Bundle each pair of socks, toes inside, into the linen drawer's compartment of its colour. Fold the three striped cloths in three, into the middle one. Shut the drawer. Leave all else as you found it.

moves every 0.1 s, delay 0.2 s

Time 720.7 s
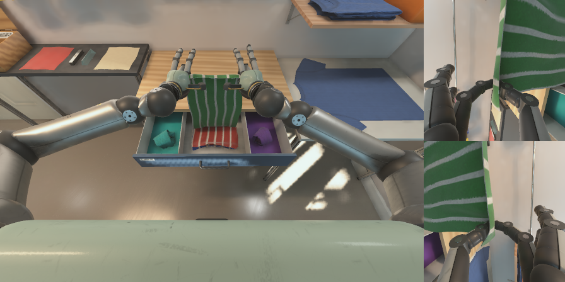C558 R525593385479528594500404529000t500492642i523578645m500504643r477587641e616591288 L477592385520529594500596471000t500507642i523422645m500495644r477422645e382581295 E500557

hold
hold
hold
hold
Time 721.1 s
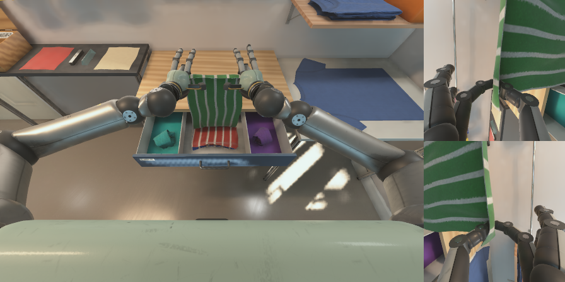C558 R525593385479528594500404529000t500492642i523578645m500504643r477587641e616591288 L477592385520529594500596471000t500507642i523422645m500495644r477422645e382581295 E500557

hold
hold
hold
hold
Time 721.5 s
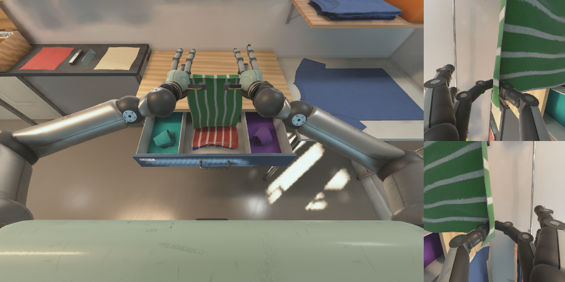C558 R525593385479528594500404529000t500492642i523578645m500504643r477587641e616591288 L477592385520529594500596471000t500507642i523422645m500495644r477422645e382581295 E500557

hold
R500496499 L500496500
R500493500 L500494500
R500492500501500500500 L500493500501500500500
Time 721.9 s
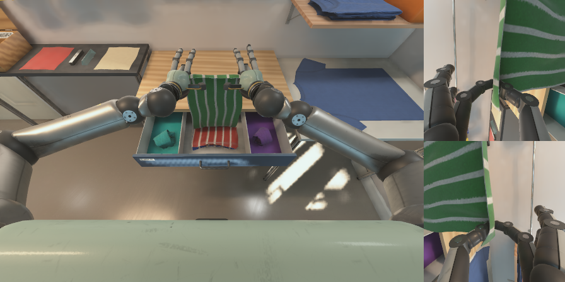C558 R525593385479528594500404529000t500492642i523578645m500504643r477587641e616591288 L477592386520529594500596471000t500507642i523422645m500495644r477422645e382581295 E500557

R500492500 L500492500
R500492500501500500500 L500491500501500500500
R500492500 L500492499
Re500496503 L500495499
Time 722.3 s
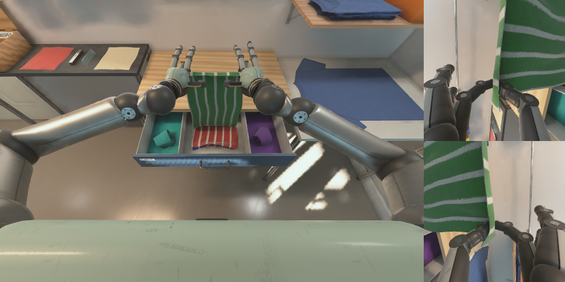C558 R525590386480528594500404528000t500492642i523578645m500504643r477587641e615591289 L477589386520528594500596472000t500507642i523422645m500495644r477422645e383581295 E500557

hold
R500499499
hold
hold
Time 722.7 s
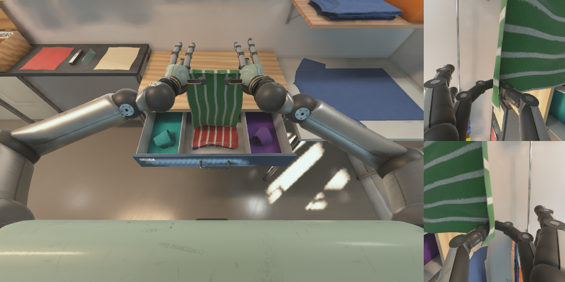C558 R525588386480527594500404528000t500492642i523578645m500504643r477587641e615590290 L477588386520527594500596472000t500507642i523422645m500495644r477422645e383581295 E500557

hold
hold
hold
hold
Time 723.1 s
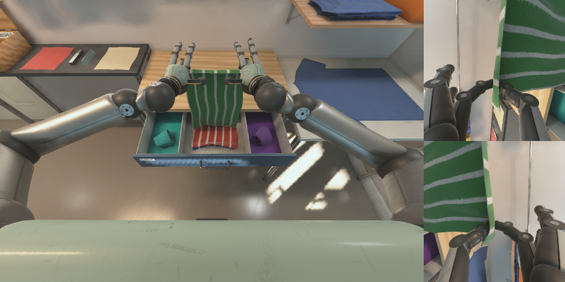C558 R525588386479527594500404528000t500492642i523578645m500504643r477587641e615590290 L477588386520528594500596472000t500507642i523422645m500495644r477422645e383581295 E500557

hold
hold
hold
hold
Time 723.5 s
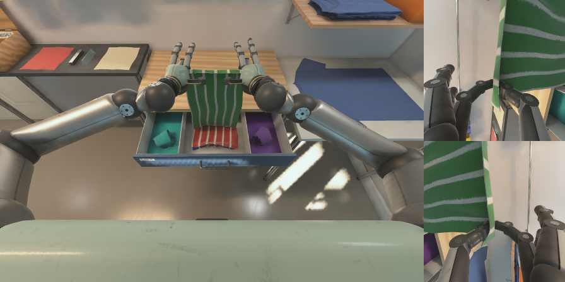C558 R525588386479527594500404528000t500492642i523578645m500504643r477587641e615590290 L477588386520528594500596472000t500507642i523422645m500495644r477422645e383581295 E500557

hold
hold
R500500494 L500500494
R500501489 L500501489
R500501486 L499501487
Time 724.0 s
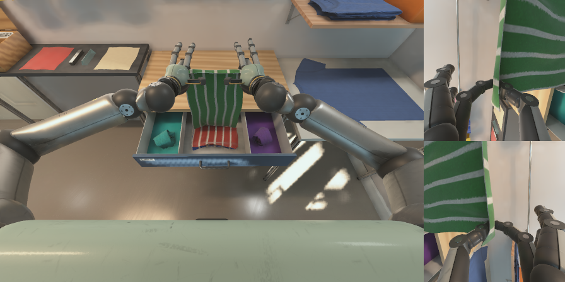C558 R525588386480527594500404528000t500492642i523578645m500504643r477587641e616590289 L477588386520527594500596472000t500507642i523422645m500495644r477422645e383581295 E500557

R500502487 L499502487
R500505487 L500505487e496497498
R500507486499500500500 L500508487499500500500e497498498
R500509486498500500500 L500508486498500500500e496501496
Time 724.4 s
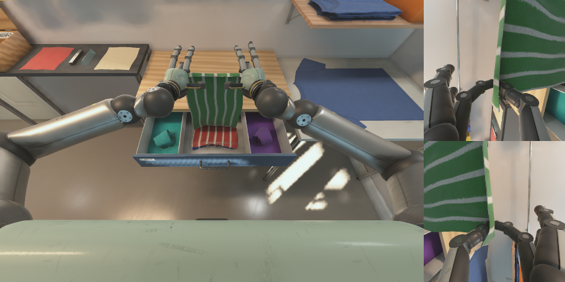C558 R525589381479527594500404528000t500492642i523578645m500504643r477587641e618590287 L476589381520527594500596472000t500507642i523422645m500495644r477422645e381580294 E500557

R500509486498500500500 L500509486497500500500e498503496
R500511486497500500500 L501511486497500500500
R499513487497500500500 L500513486497500500500
R500514487497500500500 L500514486497500500500
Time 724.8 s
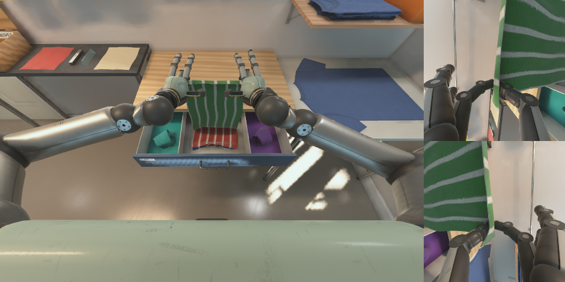C558 R526594375479530593500405531000t500492642i523578645m500504643r477587641e619591285 L476593375521531593500595469000t500507642i523422645m500495644r477422645e379581292 E500557

R500514487497500499500 L500514487497500500500
R500514487497500500500 L500514487497500500500
R500515486496500500500 L500515486497500500500
R499515486496500500500 L500514486497500500500
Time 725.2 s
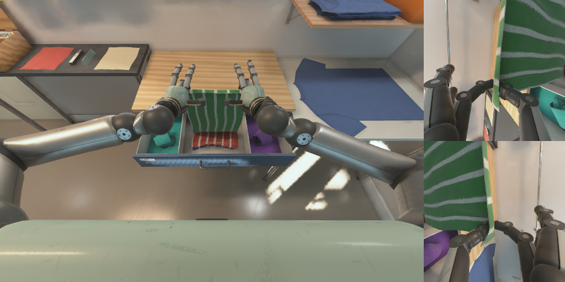C558 R525600370480535592500406535000t500492642i523578645m500504643r477587641e620592282 L477600370521535591500593464000t500507642i523422645m500495644r477422645e378582290 E500557

R499513487497500500500 L500514487497500500500
R500514487497500500500 L500515487497500500500
R500515486497500500500 L500514486497500500500
R500515486497500500500 L500514486496500500500
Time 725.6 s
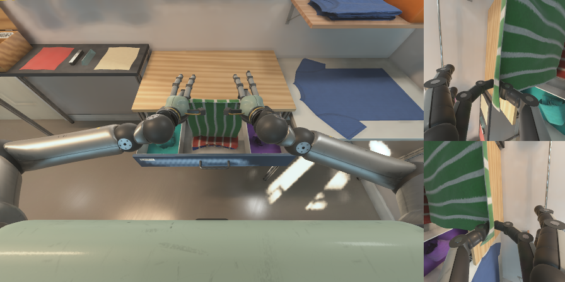C558 R525606365479539590500409540000t500492642i523578645m500504643r477587641e621593280 L476606365521539590500592460000t500507642i523422645m500495644r477422645e378582289 E500557

R500514487497500500500 L500515486496500500500
R499514487497500500500 L500515486497500500500
R499513487497500500500e501500499 L500513487497500500500e501496504
R500508491 L500508492e501498503
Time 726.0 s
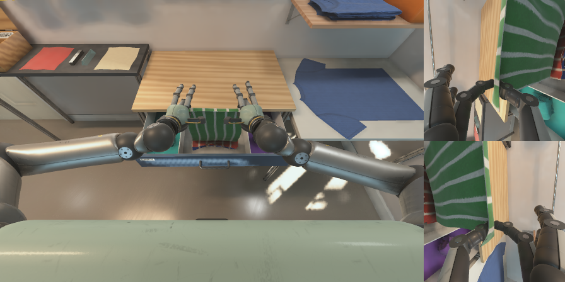C558 R526613360479544588500411545000t500492642i523578645m500504643r477587641e622593278 L476613360521544587500589455000t500507642i523422645m500495644r477422645e377583289 E500557

hold
hold
R499499499
hold
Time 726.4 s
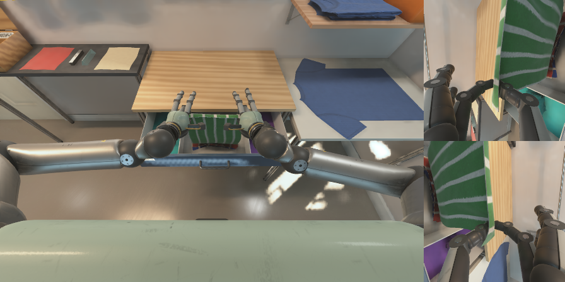C558 R526616357479546587500412547000t500492642i523578645m500504643r477587641e622593278 L476616357521546586500588453000t500507642i523422645m500495644r477422645e377582289 E500557

hold
hold
hold
hold
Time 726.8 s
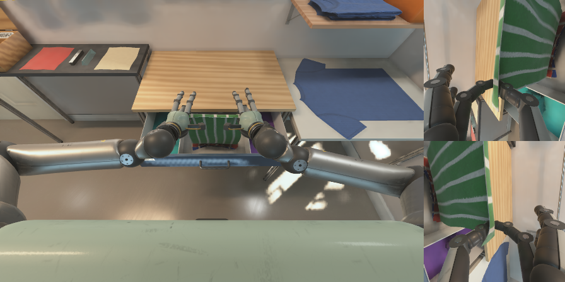C558 R525616357479546587500412547000t500492642i523578645m500504643r477587641e622593279 L476616357521546586500588453000t500507642i523422645m500495644r477422645e377582289 E500557

hold
hold
hold
L501500498
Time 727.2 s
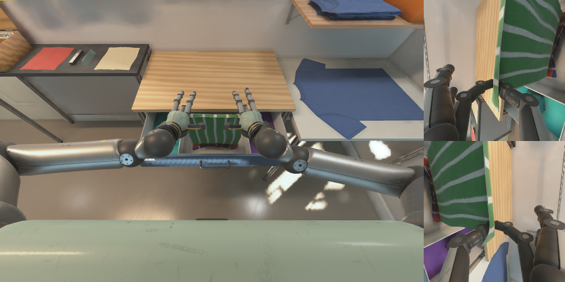C558 R525616357479546587500412547000t500492642i523578645m500504643r477587641e622593279 L476616357521546586500588453000t500507642i523422645m500495644r477422645e377582289 E500557

hold
hold
hold
hold
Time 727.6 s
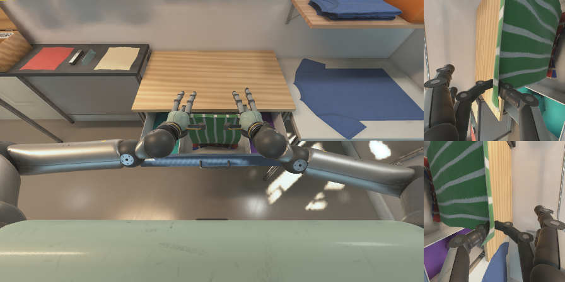C558 R525616357479546587500412547000t500492642i523578645m500504643r477587641e622593279 L477616357521546586500588453000t500507642i523422645m500495644r477422645e378582289 E500557

hold
hold
R499504502499500500500 L501504501
R499508506498500500500 L500508505498500500500
R500511510498500500500 L500511510
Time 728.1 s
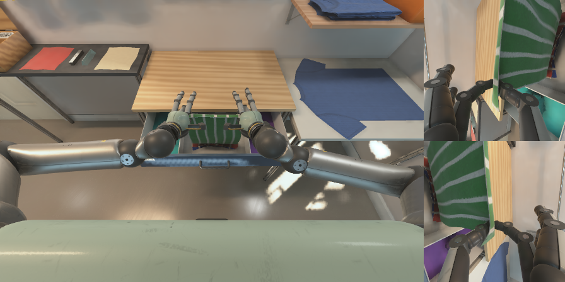C558 R525616357479546586500412547000t500492642i523578645m500504643r477587641e622593278 L477616357521546586500588453000t500507642i523422645m500495644r477422645e378583289 E500557

R500513512498500500500 L498513513498500500500
R500513514498500500500 L500513514498500500500
R500513514498500500500 L500513514
R500512514 L500512515499500500500
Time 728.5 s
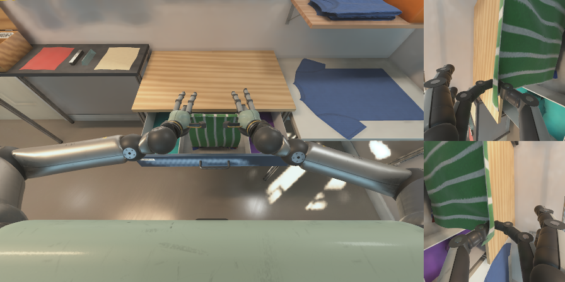C558 R525621363479548585500413550000t500492642i523578645m500504643r477587641e620596278 L476621363521549585500587450000t500507642i523422645m500495644r477422645e379588287 E500557

R500512514499500500500 L500512514498500500500
R500511515498500500500e494502507 L501512514
R500511515 L500512514498500500500
R500512515498500500500 L500512515
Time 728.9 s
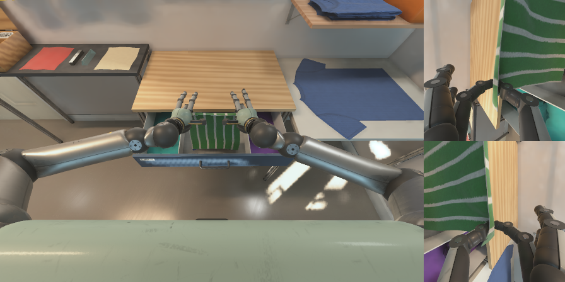C558 R525627369480551584500414552000t500492642i523578645m500504643r477587641e617598280 L477627370521551584500586448000t500507642i523422645m500495644r477422645e382590288 E500557

R500513514 L500512514498500500500
R500512514498499500500 L500512514t500477486e507502506
R500511515 L500511515499500500500e507501507
R500511515499500500500 L500511515499500500500e508503506
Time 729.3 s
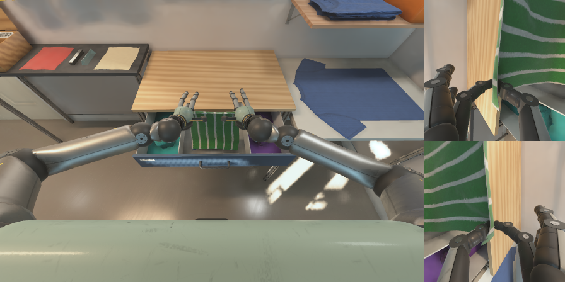C558 R525633376480553582500416554000t500492642i523578645m500504643r477587641e614600282 L477633376520553582500584446000t500507642i523422645m500495644r477422645e385592290 E500557

R500512515498500500500 L500512515498500500500e508503506
R500511515 L500512514498500500500
R500511515499500500500 L500511514498500500500
R500512514498500500500 L500511515
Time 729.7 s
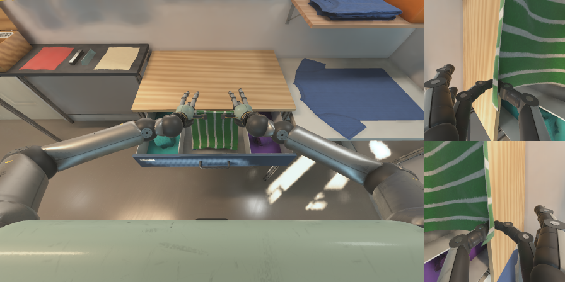C558 R525638384479555581500417556000t500492642i523578645m500504643r477587641e611601285 L477638384520555581500583444000t500507642i523422645m500495644r477422645e388593293 E500557

R500512514498500500500 L500511515499500500500
R501511515 L500512514498500500500
R500511515499500500500 L500512514
R500512515498500500500 L500512515499500500500
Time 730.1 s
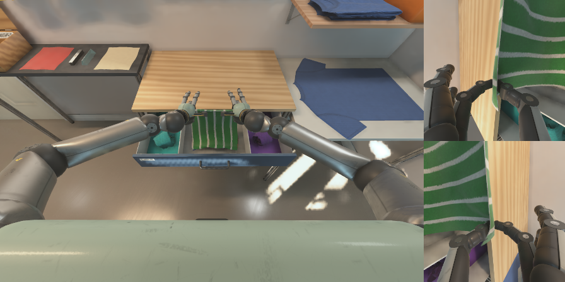C558 R525644390479557580500419558000t500492642i523578645m500504643r477587641e607603287 L477644390520557580500581442000t500507642i523422645m500495645r477422645e392595295 E500557

R500511514498500500500 L501511515498500500500m500537472
R501508512 L500509513498500500500
R500505509499500500500e494498508 L500506508
R500504506499500500500 L500503506499500500500e506498506
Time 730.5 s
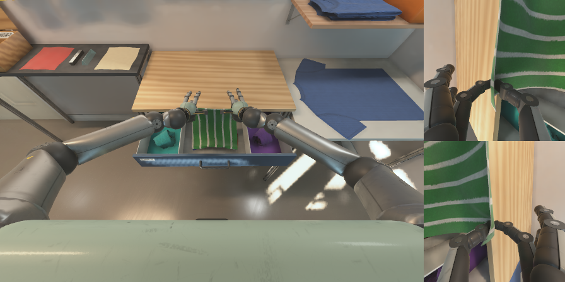C558 R525649397479559578500420560000t500492642i523578645m500504643r477587641e602604290 L477649397520559578500580440000t500507642i523422645m500495645r477422645e396596297 E500557

R500504505499500500500 L500503505
R500505502 L500505503499500500500
R500506500 L500507499
R500508496 L500508496
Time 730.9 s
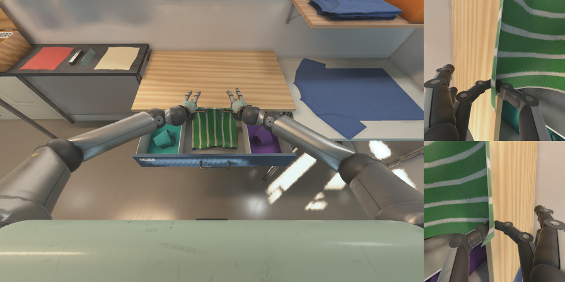C558 R525652400479560577500421561000t500492642i523578645m500504643r477587641e601603292 L477651400521560577500579439000t500507642i523422645m500495645r477422645e398596299 E500557

R500509493 L500509493
R500509490499500500500 L500509490
R500510487498500500500 L499510487499500500500
R500510487498500500500 L500510487498500500500
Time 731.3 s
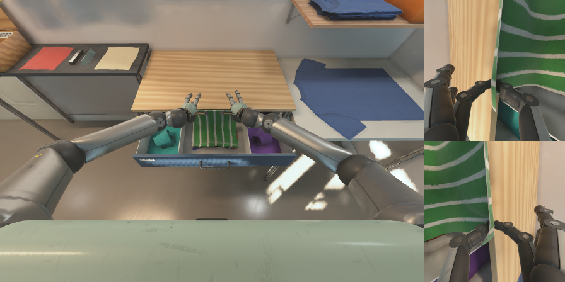C558 R525656398479560577500421562000t500492642i523578645m500504643r477587641e601604290 L477655399521561577500579438000t500507642i523422645m500495645r477422645e398597297 E500557

R500510487498500500500 L500510487497500500500
R500511487497500500500 L500511487497500500500
R500510487 L500510487498500500500
R500510487498500500500 L500510487498500500500
